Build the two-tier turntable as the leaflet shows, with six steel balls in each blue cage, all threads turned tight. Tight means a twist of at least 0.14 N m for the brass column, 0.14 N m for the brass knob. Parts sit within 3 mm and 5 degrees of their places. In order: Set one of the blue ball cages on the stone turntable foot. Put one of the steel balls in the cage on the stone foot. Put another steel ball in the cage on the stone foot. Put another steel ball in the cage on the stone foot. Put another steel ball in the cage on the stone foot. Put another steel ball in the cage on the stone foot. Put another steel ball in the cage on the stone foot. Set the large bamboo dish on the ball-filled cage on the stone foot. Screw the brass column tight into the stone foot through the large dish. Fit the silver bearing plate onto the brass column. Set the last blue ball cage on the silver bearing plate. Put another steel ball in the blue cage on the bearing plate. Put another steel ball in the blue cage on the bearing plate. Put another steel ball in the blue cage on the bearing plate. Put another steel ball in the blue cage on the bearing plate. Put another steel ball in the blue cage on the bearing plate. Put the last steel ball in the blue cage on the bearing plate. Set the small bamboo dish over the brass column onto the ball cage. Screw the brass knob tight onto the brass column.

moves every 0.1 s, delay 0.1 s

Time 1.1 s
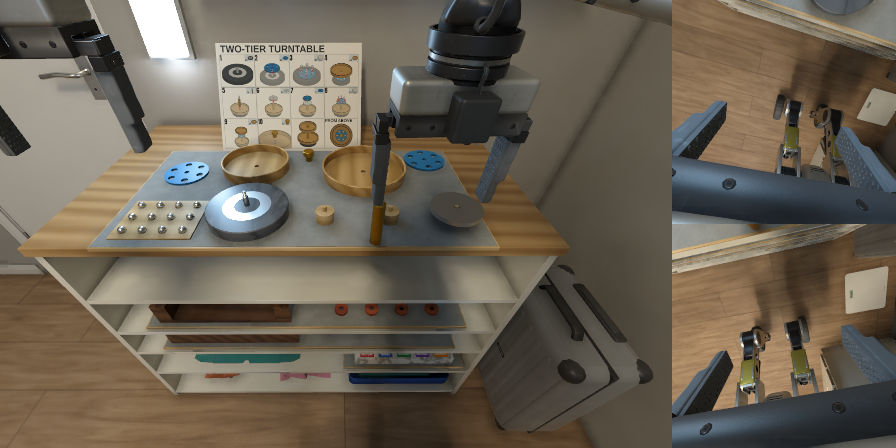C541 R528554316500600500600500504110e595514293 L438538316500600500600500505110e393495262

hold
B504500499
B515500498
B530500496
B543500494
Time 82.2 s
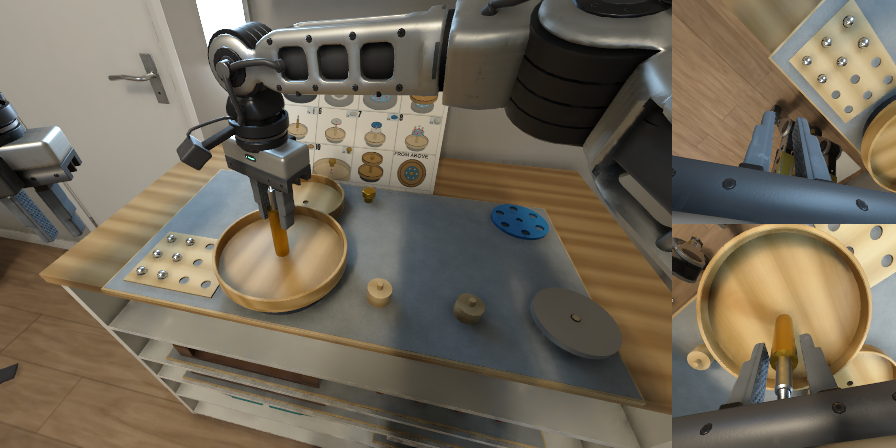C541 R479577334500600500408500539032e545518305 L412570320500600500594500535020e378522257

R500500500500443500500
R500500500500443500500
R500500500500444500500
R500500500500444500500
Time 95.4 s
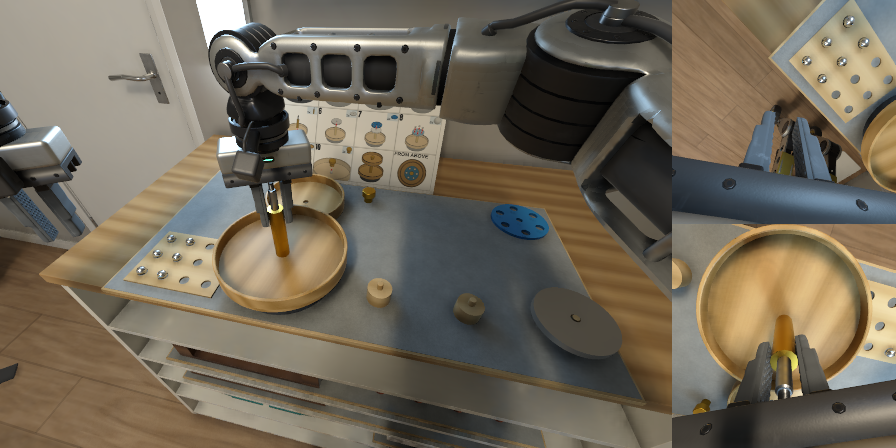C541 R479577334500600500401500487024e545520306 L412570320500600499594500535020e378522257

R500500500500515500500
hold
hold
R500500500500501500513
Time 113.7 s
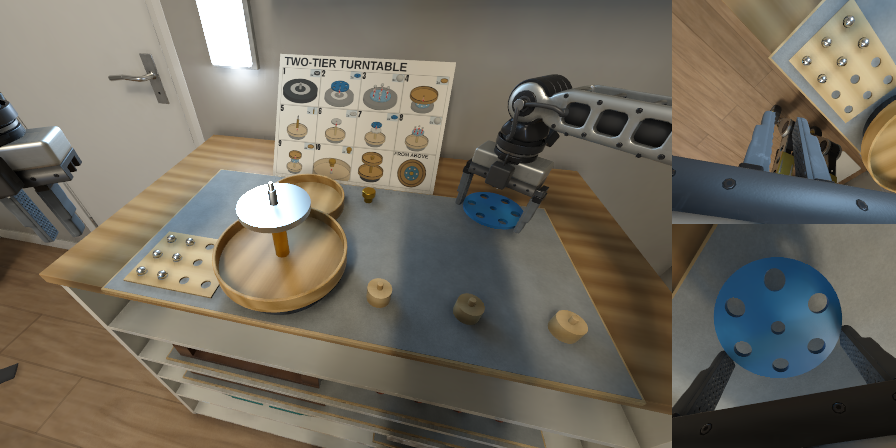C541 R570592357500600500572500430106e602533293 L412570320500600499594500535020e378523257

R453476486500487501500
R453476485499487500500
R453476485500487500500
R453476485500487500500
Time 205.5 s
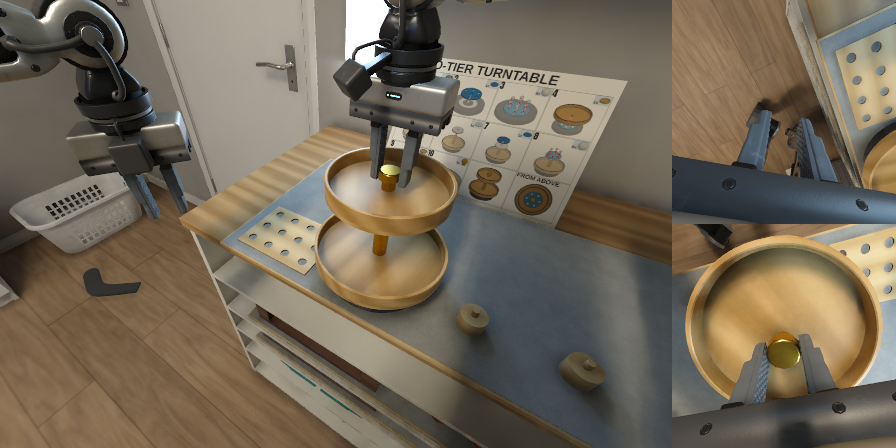C541 R520559335500600500420500560031e579498294 L442570331500600500594500534027e393517278

R500500500500521500500e497493496
R500500500500522500500
R500500500500522500500
R500500500500521500500
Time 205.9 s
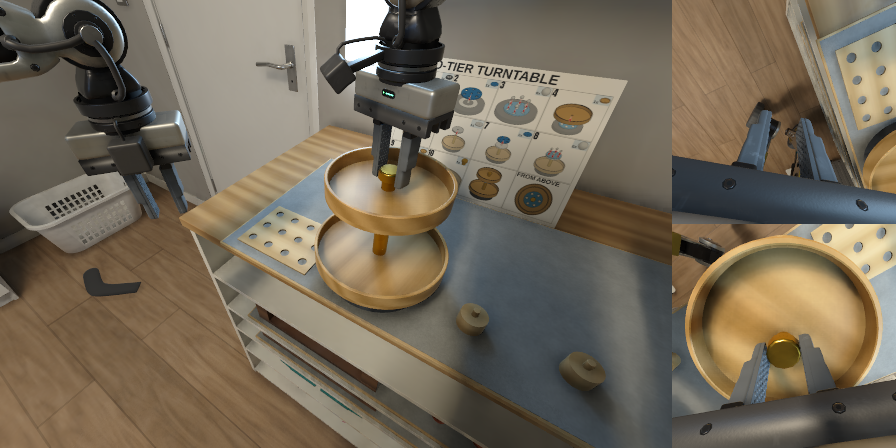C541 R520559335500600500442500582031e578496293 L442570331500600500594500534027e393517278

R500500500500521500500
R500500500500521500500
R500500500500522500500
R500500500500522500500
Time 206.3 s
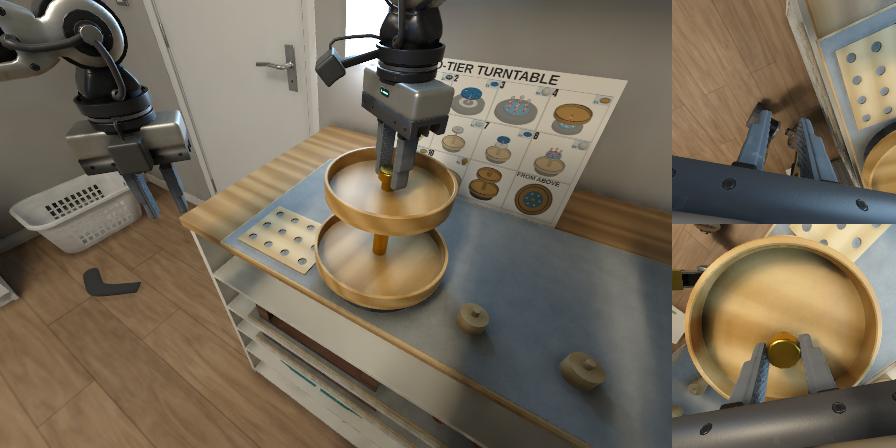C541 R520559335500600500469500595031e577494292 L442570331500600500594500534027e393517278

R500500500500522500500
R500500500500522500500
R500500500500520500500
R500500501500513500500
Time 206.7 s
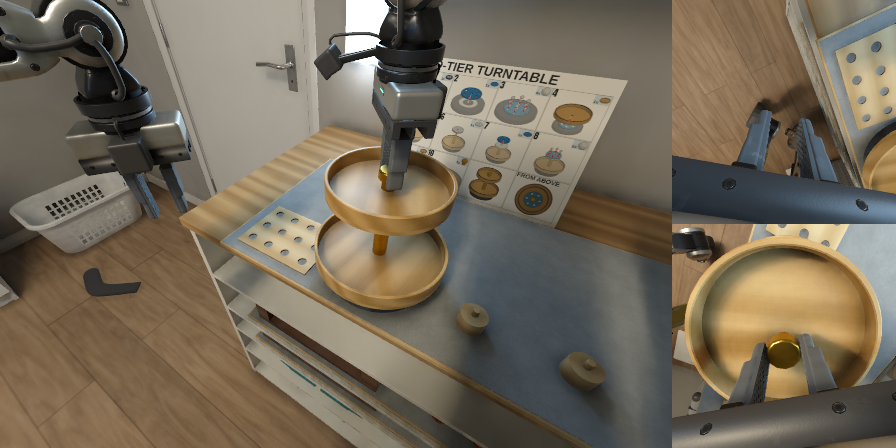C541 R520559335500600500500500600031e576492291 L442570331500600500594500534027e393517278

hold
hold
R500500500500501500513
hold
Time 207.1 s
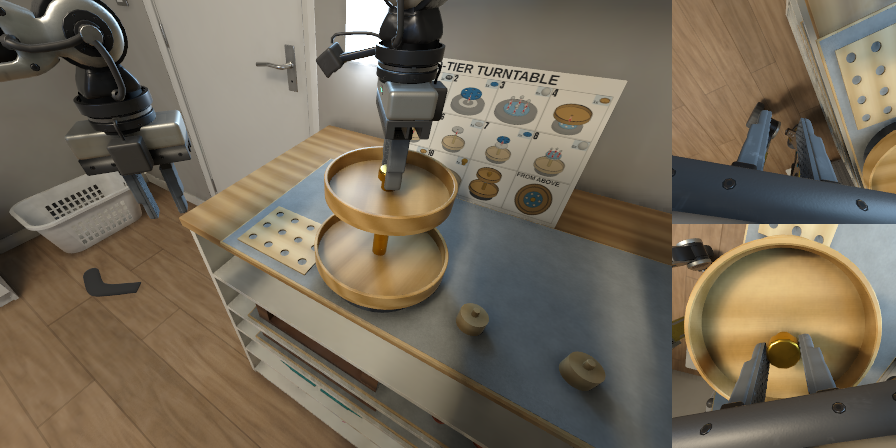C541 R520559335500600500502500600038e576492291 L442570331500600500594500534027e393517278

hold
hold
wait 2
R499495500
R500489500
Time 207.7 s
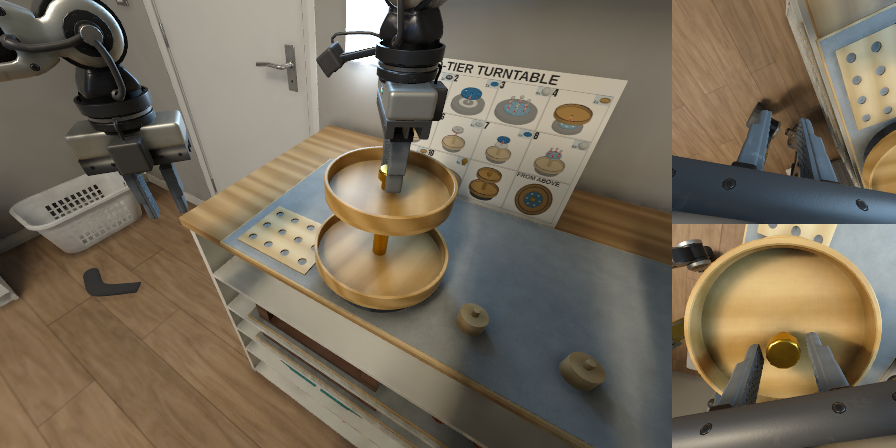C541 R520559335500600500503500600044e576492290 L442570331500600500594500534027e393517278

R505481496
R511478490
R522486480
R532497472
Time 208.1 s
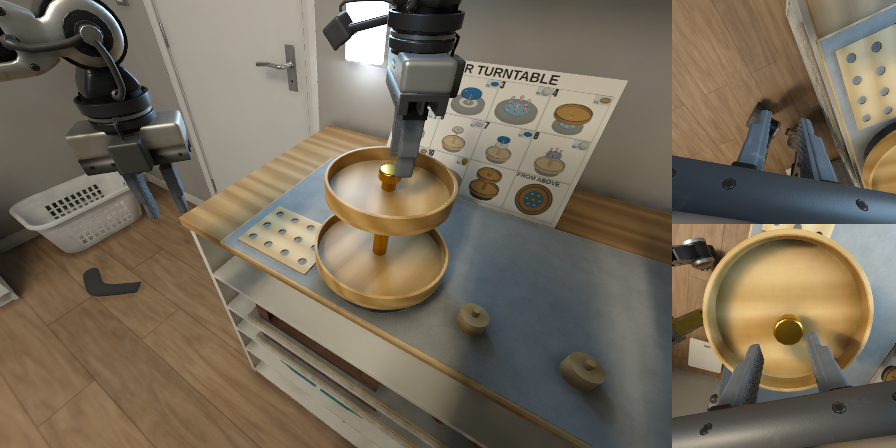C541 R527551329500600500503500600044e581489286 L442570331500600500594500534027e393517278

R537503468e538496473
R537504467e538499472
R536504467
R536504468e540514474
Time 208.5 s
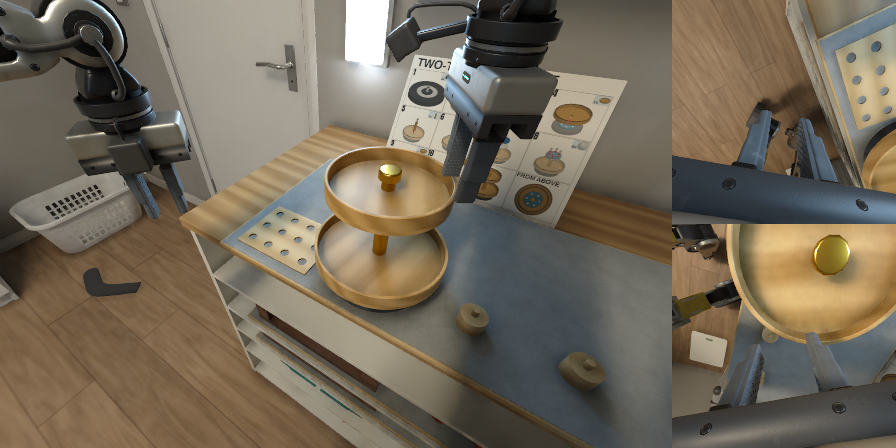C541 R541553317499600500503500600044e598489274 L442570331500600500594500534027e393517278

R533506471500500499500e537521478
R527508475e531521482
R517510484e519516490
R509509492e510511497
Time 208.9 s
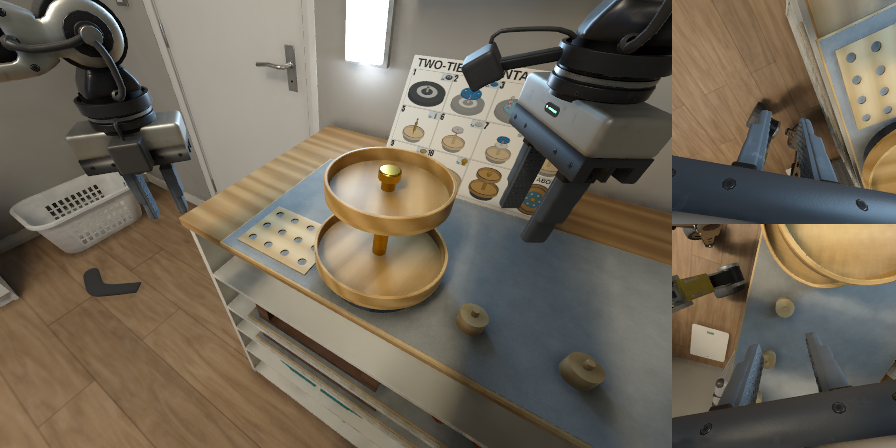C541 R552556307500600501503499600044e611497266 L441570331500600500594500534027e393517278

R503506498e503506501
R501502500
hold
hold
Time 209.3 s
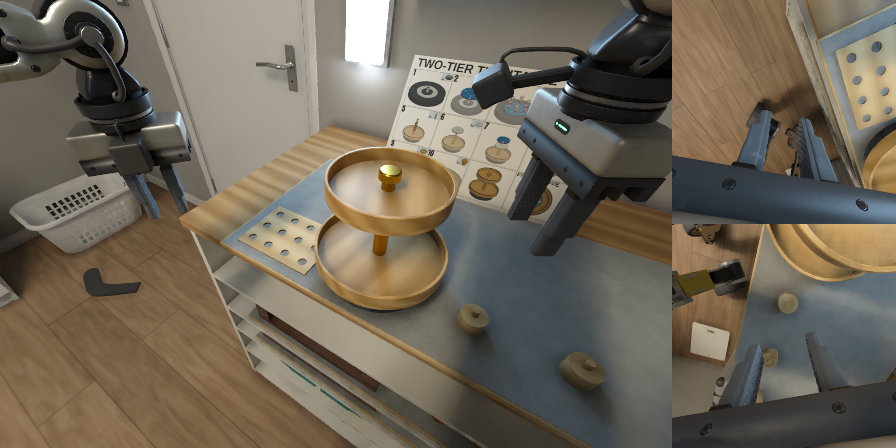C541 R553558306500600500503500600044e613499265 L442570331500600500594500534027e393517278

hold
hold
hold
hold
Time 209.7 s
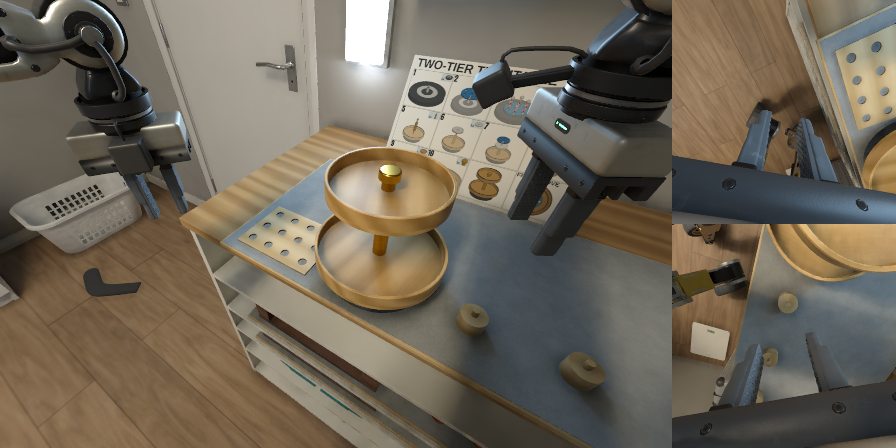C541 R553557306500600500503500600044e613499266 L442570331500600500594500534027e393517278

hold
hold
hold
hold
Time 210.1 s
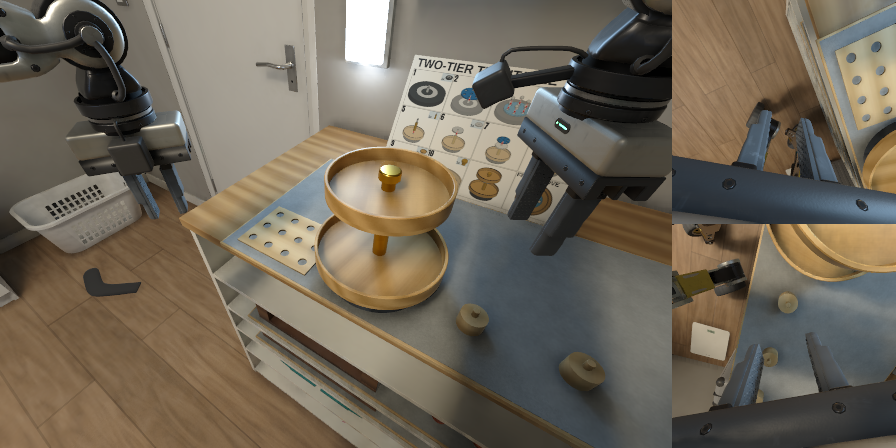C541 R553557306500600500503500600044e613499266 L442570331500600500594500534027e393517278

done
